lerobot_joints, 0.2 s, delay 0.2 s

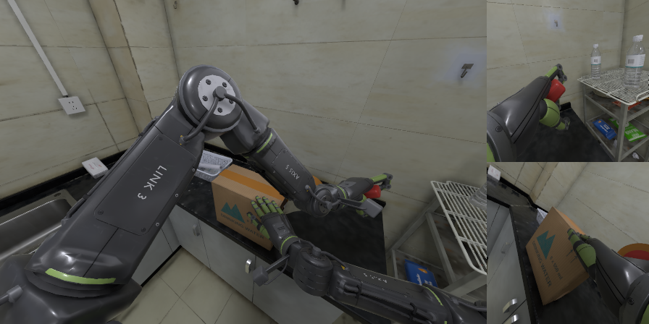R joints 63 23 -90 120 5 -59 70, 425 94 968, 35 31 -88, 66 59 47, 29, tips 55 104 74, 26 141 100, 4 153 102, -17 144 98, -40 122 87. L joints 124 -4 -139 99 -12 -37 -172, 520 -183 1107, 20 -70 -69, -84 24 -49, 21, tips -4 -24 122, 34 -81 74, 4 -40 66, -10 -35 65, -20 -34 65. Torso joints 466. Base. Head 23 34. Camera 104 29 1455, 77 33 -55, 39 -92 0
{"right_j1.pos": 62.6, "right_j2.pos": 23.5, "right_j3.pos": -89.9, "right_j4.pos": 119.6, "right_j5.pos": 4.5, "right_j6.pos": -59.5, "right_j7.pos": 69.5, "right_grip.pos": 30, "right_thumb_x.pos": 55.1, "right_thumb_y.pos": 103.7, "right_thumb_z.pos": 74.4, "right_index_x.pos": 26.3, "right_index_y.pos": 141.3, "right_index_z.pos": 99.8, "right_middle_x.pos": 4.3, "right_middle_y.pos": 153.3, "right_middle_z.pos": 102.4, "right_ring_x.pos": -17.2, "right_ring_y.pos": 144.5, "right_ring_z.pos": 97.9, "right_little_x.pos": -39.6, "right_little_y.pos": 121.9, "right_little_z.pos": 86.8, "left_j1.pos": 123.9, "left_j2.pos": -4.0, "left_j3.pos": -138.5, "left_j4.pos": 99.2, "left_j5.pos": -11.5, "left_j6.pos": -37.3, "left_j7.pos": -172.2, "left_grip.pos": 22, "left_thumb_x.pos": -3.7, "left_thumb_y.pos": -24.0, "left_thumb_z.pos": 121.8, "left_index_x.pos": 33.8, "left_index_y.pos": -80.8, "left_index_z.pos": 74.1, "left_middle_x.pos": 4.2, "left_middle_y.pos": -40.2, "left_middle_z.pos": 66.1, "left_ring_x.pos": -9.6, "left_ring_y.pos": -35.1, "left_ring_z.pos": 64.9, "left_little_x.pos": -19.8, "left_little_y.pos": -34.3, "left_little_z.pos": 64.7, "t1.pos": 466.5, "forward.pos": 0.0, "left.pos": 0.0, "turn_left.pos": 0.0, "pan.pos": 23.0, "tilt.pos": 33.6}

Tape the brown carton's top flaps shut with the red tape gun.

{"right_j1.pos": 63.2, "right_j2.pos": 22.8, "right_j3.pos": -90.6, "right_j4.pos": 118.5, "right_j5.pos": 7.7, "right_j6.pos": -59.1, "right_j7.pos": 68.6, "right_grip.pos": 14, "right_thumb_x.pos": 55.6, "right_thumb_y.pos": 104.3, "right_thumb_z.pos": 75.0, "right_index_x.pos": 26.6, "right_index_y.pos": 144.0, "right_index_z.pos": 95.8, "right_middle_x.pos": 8.2, "right_middle_y.pos": 144.1, "right_middle_z.pos": 111.9, "right_ring_x.pos": -16.2, "right_ring_y.pos": 138.0, "right_ring_z.pos": 104.3, "right_little_x.pos": -39.7, "right_little_y.pos": 121.9, "right_little_z.pos": 84.7, "left_j1.pos": 125.8, "left_j2.pos": -5.1, "left_j3.pos": -140.2, "left_j4.pos": 99.0, "left_j5.pos": -10.3, "left_j6.pos": -35.0, "left_j7.pos": -173.7, "left_grip.pos": 19, "left_thumb_x.pos": -4.6, "left_thumb_y.pos": -28.8, "left_thumb_z.pos": 121.3, "left_index_x.pos": 34.2, "left_index_y.pos": -82.6, "left_index_z.pos": 71.8, "left_middle_x.pos": 6.9, "left_middle_y.pos": -41.9, "left_middle_z.pos": 61.5, "left_ring_x.pos": -9.6, "left_ring_y.pos": -35.5, "left_ring_z.pos": 55.3, "left_little_x.pos": -19.4, "left_little_y.pos": -34.5, "left_little_z.pos": 57.5, "t1.pos": 466.3, "forward.pos": 0.0, "left.pos": 0.1, "turn_left.pos": 0.0, "pan.pos": 22.9, "tilt.pos": 33.6}
